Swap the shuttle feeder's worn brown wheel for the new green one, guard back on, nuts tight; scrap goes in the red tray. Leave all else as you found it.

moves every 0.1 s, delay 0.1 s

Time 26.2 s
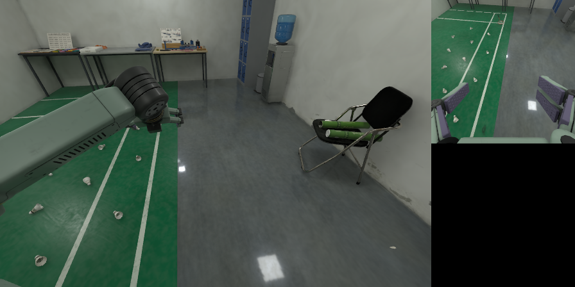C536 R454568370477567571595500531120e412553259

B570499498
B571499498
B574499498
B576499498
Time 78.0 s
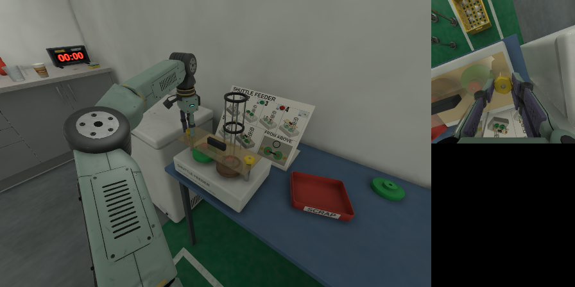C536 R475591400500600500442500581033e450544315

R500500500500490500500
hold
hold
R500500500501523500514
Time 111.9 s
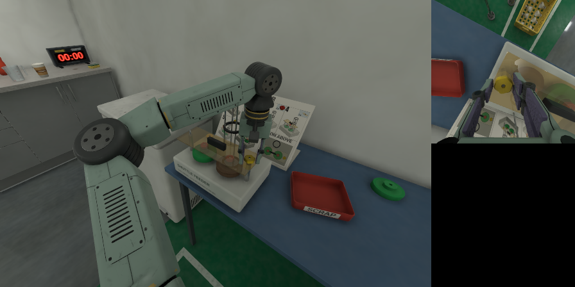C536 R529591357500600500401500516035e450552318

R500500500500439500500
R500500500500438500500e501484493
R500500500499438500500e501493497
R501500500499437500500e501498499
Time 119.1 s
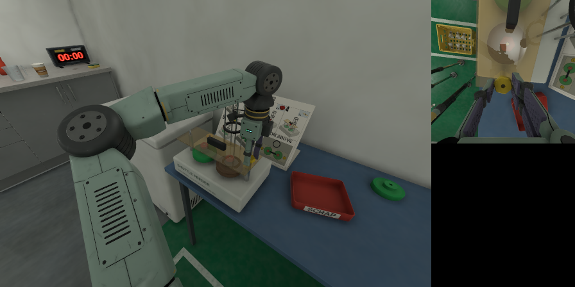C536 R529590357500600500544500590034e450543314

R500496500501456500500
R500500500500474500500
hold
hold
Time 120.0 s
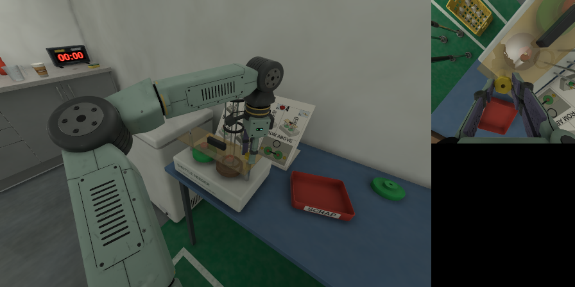C536 R529587357500600501493499600034e451538312

R525488520500511500500
R533496528500521500500
R536508531500533500500
R532519531500543500500
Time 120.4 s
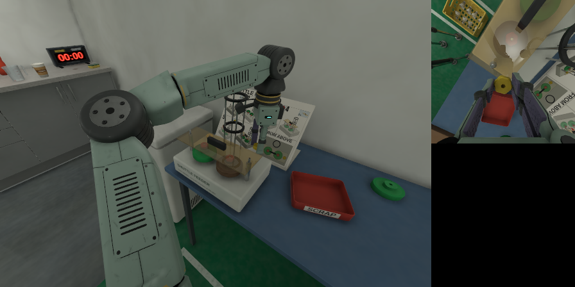C536 R538582364500600500509500600034e462538318

R520531527501550500500
R509541524501553500500
R501547519501549499500
R498547514501540499500
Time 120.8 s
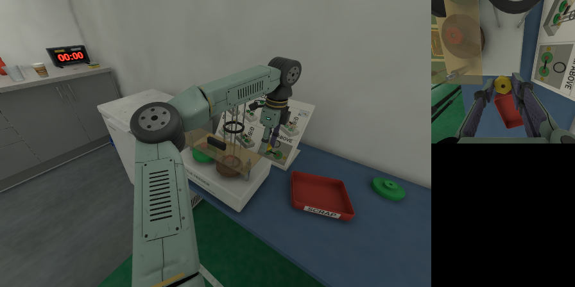C536 R547593375499600499568501573034e473549327

R498540508501526500500
R499530503500514500500
R499520501
R499510501
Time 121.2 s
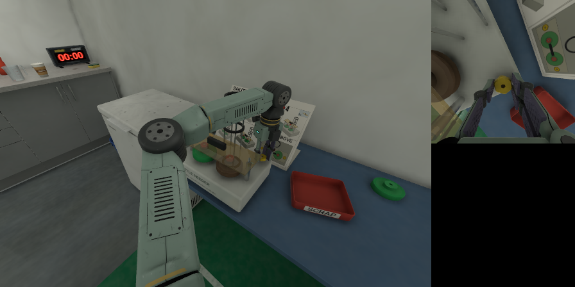C536 R547610379500600499592501540034e472559330

hold
R500502500
hold
R500502500500500500500
R500502500500500500514
R500501500
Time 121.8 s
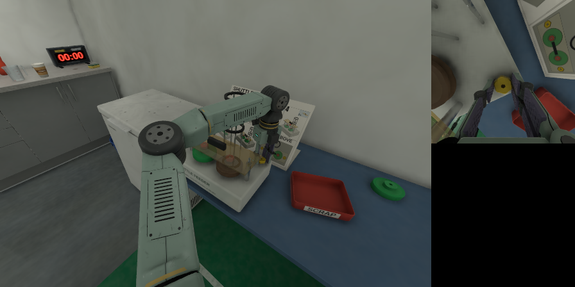C536 R546612380500600500592500538034e471560330

R500499500
R500492500500501500500
R500484500501503499540
R498472500504510497540e492492496
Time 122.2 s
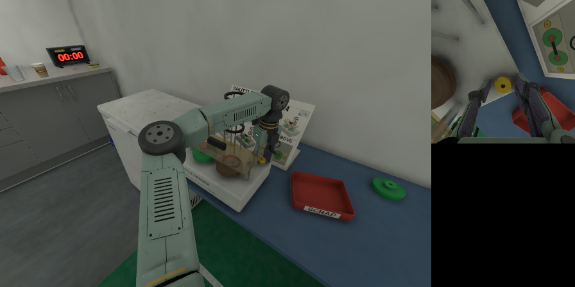C536 R546611380500600500593500538048e471560330

R496461499508518495540e484488492
R492455499512527494538e474487487
R486455499515532494500e467490484
R476462498517531495500e457498480
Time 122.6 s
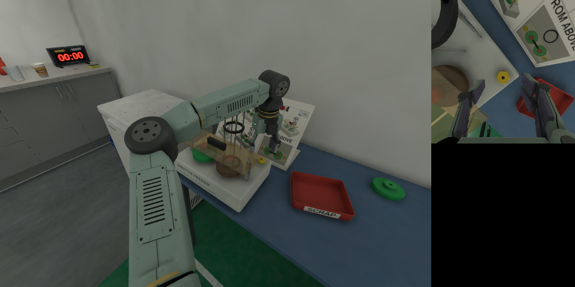C536 R545597379507599509599491514075e465555327

R466471496518529495500
R456480495518526496500
R450486494517524497500
R447488494518522498500
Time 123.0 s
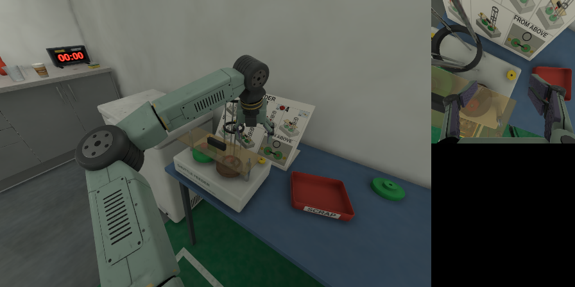C536 R532584378521594528595487470096e446557317

R448489494517520499500
R450490495514516500500
R453492497511512500500
R462495498507507500500
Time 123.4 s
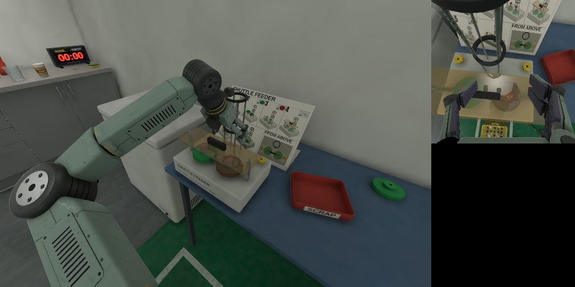C536 R511579375533585542582496443096e425567301

R476497499503503500500
R489499500
R497500501
hold
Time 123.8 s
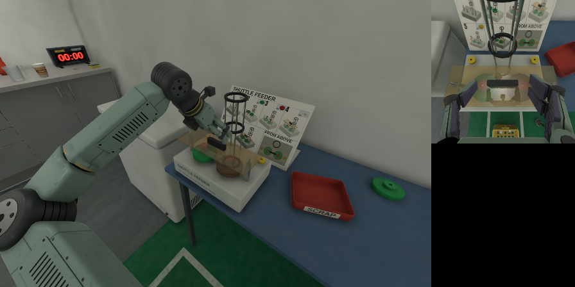C536 R499578375537582545578500437096e419572293

R500500500
hold
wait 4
R501504502e502506504
R503509505e502506504
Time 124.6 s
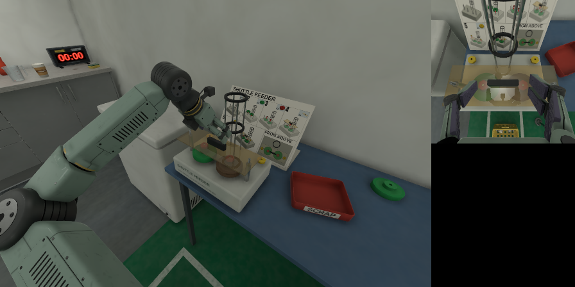C536 R499578375536582545578500437096e419572293

R506516507e502509505
R506521508
R505522506
R503520504
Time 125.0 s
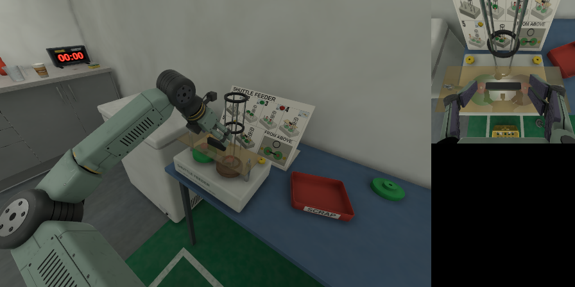C536 R501584377536582545578500437096e420576295

R502513502
R500507501
hold
hold
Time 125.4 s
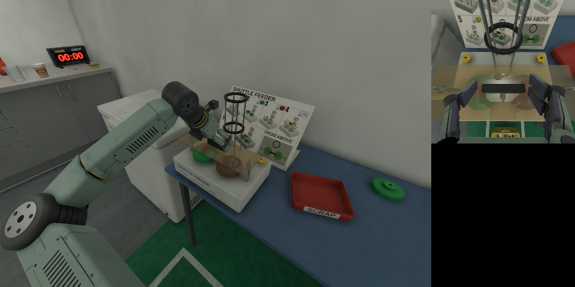C536 R502590379536582545578500437096e420579295

hold
R500500500500500500470
hold
hold
hold
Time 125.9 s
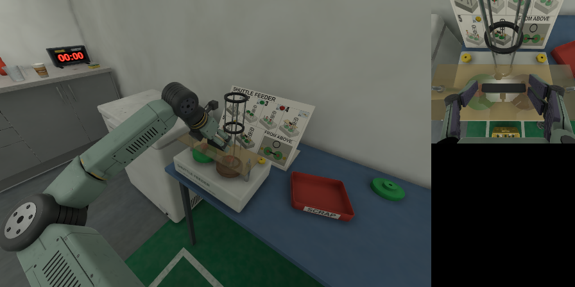C536 R502590379536582545578500437092e420579295

hold
R500500500
hold
hold
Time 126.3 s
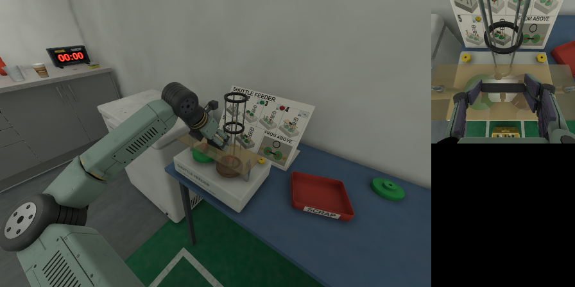C536 R502590379536582545578500437080e420579295

hold
hold
R500499500
R500495500
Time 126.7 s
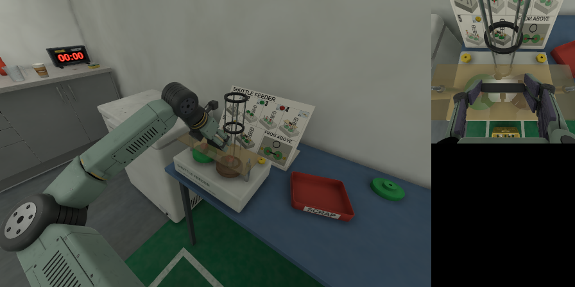C536 R502590379536582545578500437079e420579295

R500489500
R500482500
R500481500
R500485500
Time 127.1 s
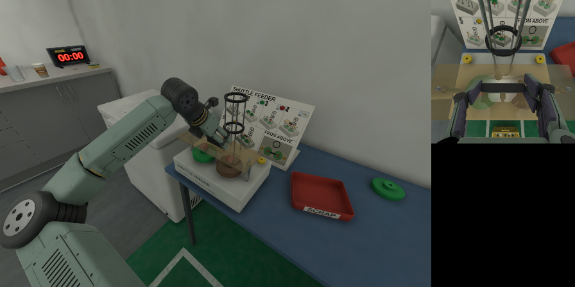C536 R502586379536582545578500437079e421577296

R500491500
hold
hold
hold
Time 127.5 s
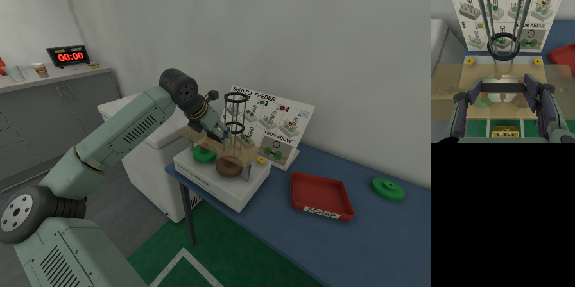C536 R502582379536582545578500437079e421574296

hold
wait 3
R505498493
R512497485
R521494473
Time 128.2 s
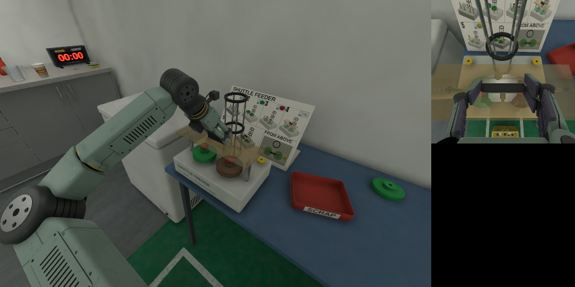C536 R503582377536582545578500437079e421574296

R528493464
R534492457
R536492455e506486505
R538494456
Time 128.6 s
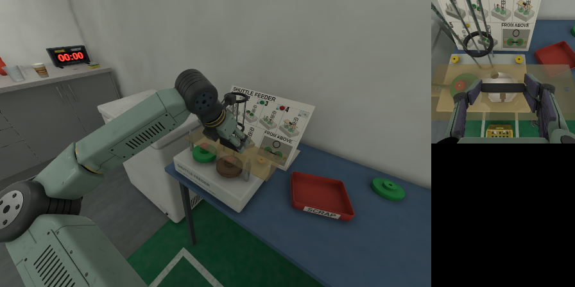C536 R515579362536582545578501438079e421569296

R540495457499501500500
R544497458
R545499461
R546501463
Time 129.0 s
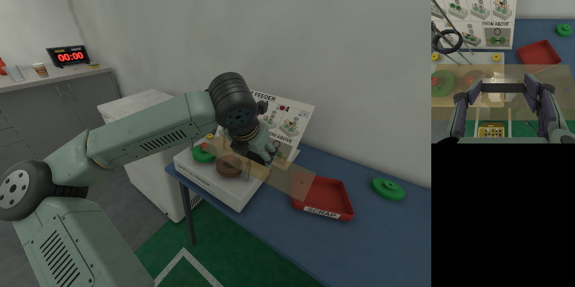C536 R532578345535582545578500437079e426561300

R547502463
R546505464e536473522
R545509465e540478524
R542517468e545493531
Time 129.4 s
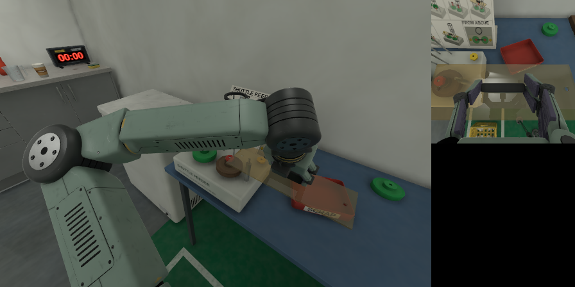C536 R551579330535582545578501438079e439548308

R541524469e548499532
R539532471e552510534
R538535472e554507529
R537537472e555503523
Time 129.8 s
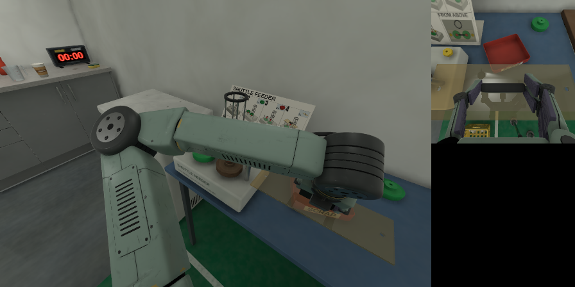C536 R567590317536582545578500437079e459547321

R536537473e559512522
R536537472e562517520
R537537472
R537537473
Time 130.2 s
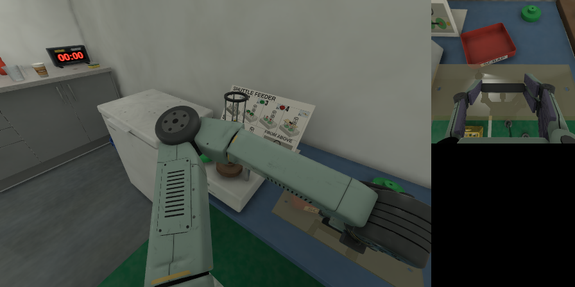C536 R583606306536582545578500437079e484551330

R534536474
R529537479
R522538483
R513534490
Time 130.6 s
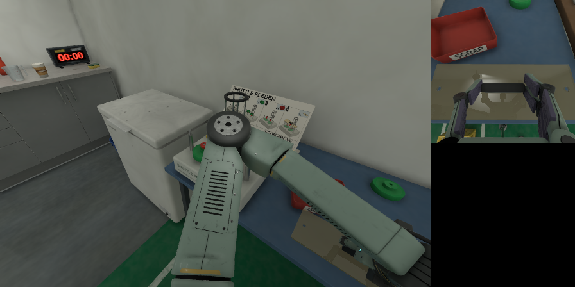C536 R596621297536582545578501437079e508554331

R505526496
R501517500
R500509500499500500500
hold
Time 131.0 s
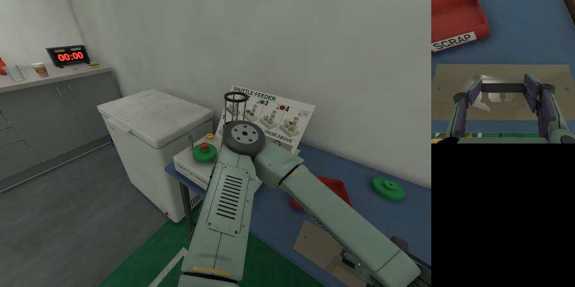C536 R598631295536582545578500437079e516560331

R500501500
hold
hold
R500500500499500500517
R500499499
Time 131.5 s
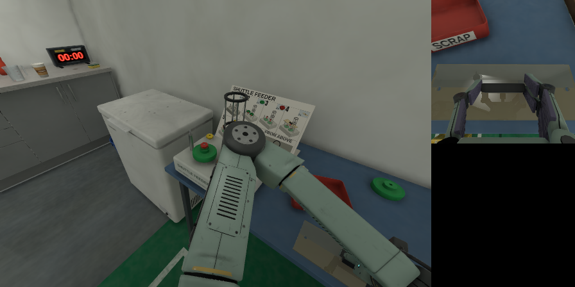C536 R598631295536582545578500437080e516561332

R498493498
R496486499500502501500
R489478503502506504500
R482473508503511507460
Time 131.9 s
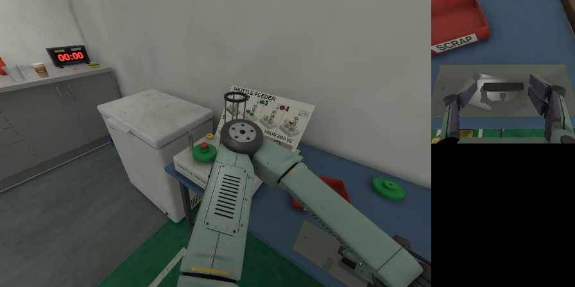C536 R597628294536582544577501436097e515559332

R473470517505518512460
R468472526506523515460
R463473532507527517500e434495499
R463474533507528517500e436510499
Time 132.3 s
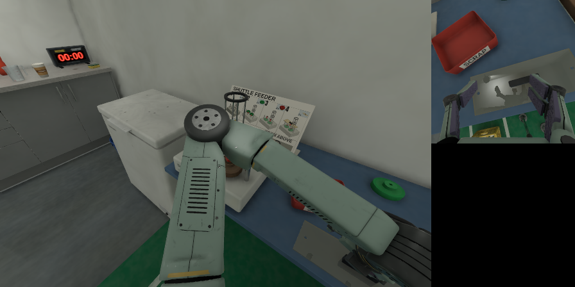C536 R586616302533585541555517418097e497550331

R462473534507530517500e437510494
R462473534506530517460
R462474533506530516460
R462474534506530516465
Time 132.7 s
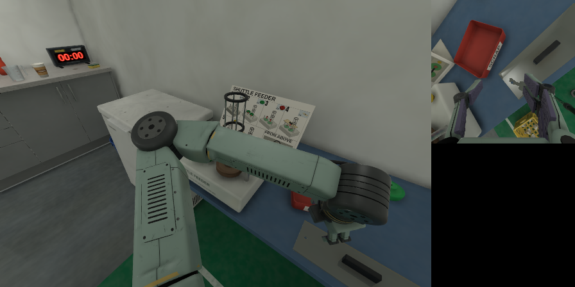C536 R570605315529589535510533406075e471553329

R462475534506531516500
R462476534505531516500e466509486
R463479535503532516500e471506486
R462481537502534516500e477503487
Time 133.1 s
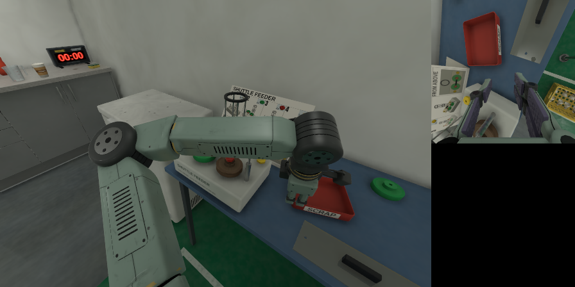C536 R555595329524593530462537415044e453555322

R462482539501536516500
R462483539500536515500
R461484540499537515500
R461485539499538514500e494490492
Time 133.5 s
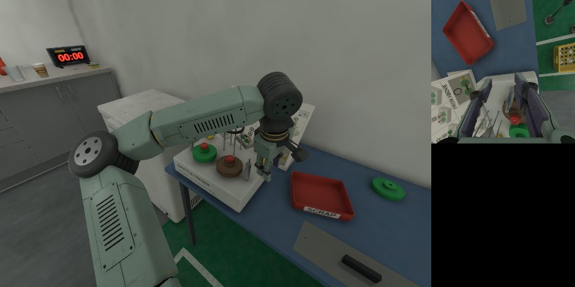C536 R539587344517597520420525446044e445558317

R461490538498540514500e496483491
R463497537497542513500e498480491
R465508535496544511500e502491498
R468516532495543510500e503494500
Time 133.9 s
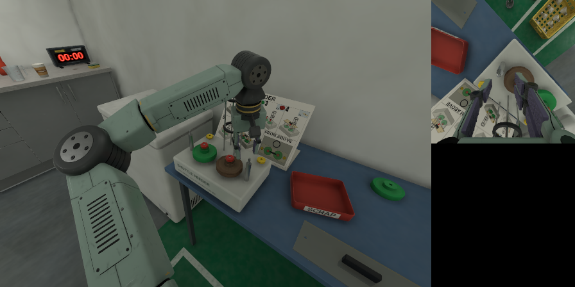C536 R524584360507599508400507499044e444553314

R475517524495536508500e504498502
R483512515497525505500
R492507507499513503500
hold
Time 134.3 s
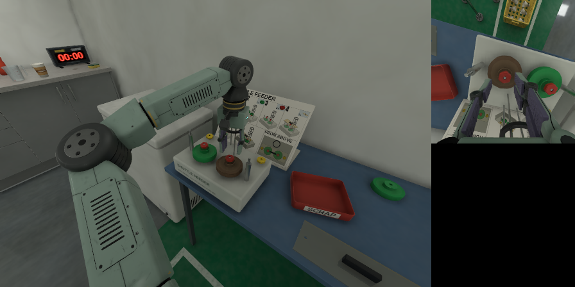C536 R514589368501600500410501543044e445552315

hold
hold
hold
hold
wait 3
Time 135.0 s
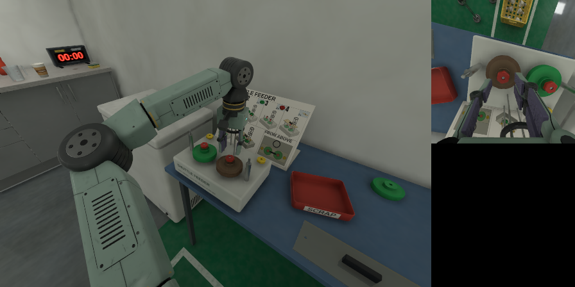C536 R514590368500600501410499544044e445553315

R500504501
R500508501
R501515501
R501519500499500499500
R500519500
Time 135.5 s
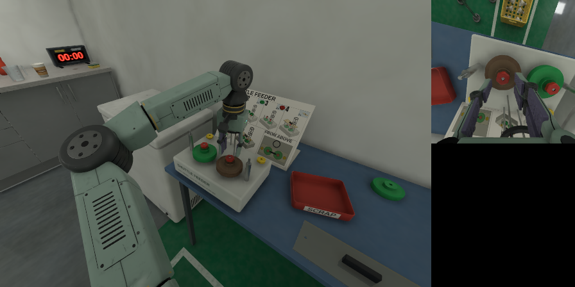C536 R514593369500600501410499544044e445554316

R499516501
R500511500
R501507500501500500476
hold
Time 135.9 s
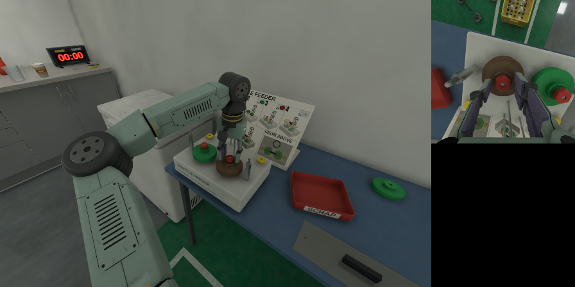C536 R514600369500600500410500544044e443558316

R500500500500496500500
R499500500499477500500
R500500500500457500500
R500500500500443500500
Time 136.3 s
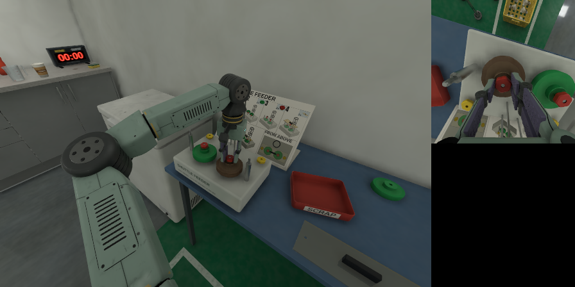C536 R514600369500600500406500533031e443558316

R500500501500439500500
R500499500500437500500
R501499500500436500500
R501499500500438499500
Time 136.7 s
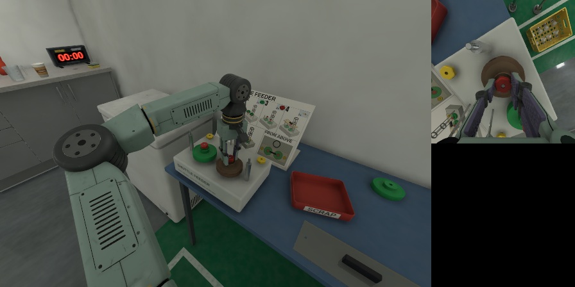C536 R514600369500600500412500452030e444552314

R501499500500437499500e502490497
R501499500500438500500e501496499
R501499501500439500500e501498500
R501499501500439499500e500502501
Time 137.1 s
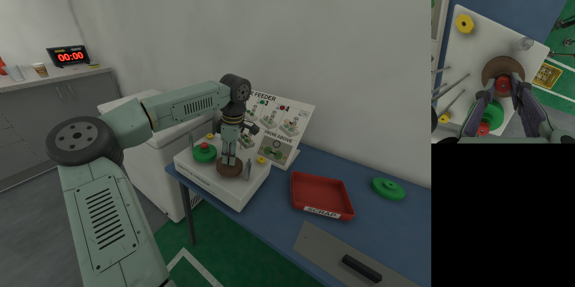C536 R514600369499600500482500402030e444548312

R501499501500438499500
R501499501500445500500e501497499
R501499501500460500500e499505502
R501499501500497499500
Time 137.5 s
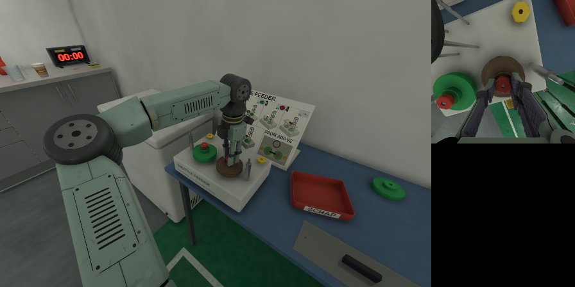C536 R514600369499600500561500421030e444546312

R501499501501533499514
R501499501501555500510
R501500501500561500500
R500501501500564500500
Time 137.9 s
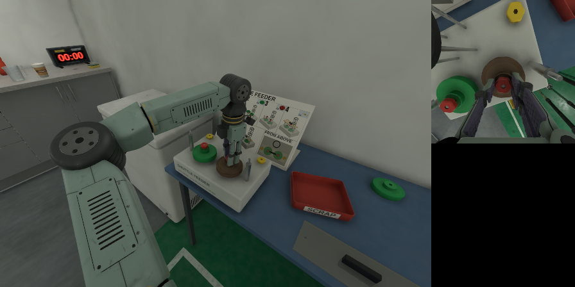C536 R514600369499600501538501407035e443552314

R500500500500563500500
R500500500500563500500e500506502
R500500500500563500500e500501500
R500500500500562500500
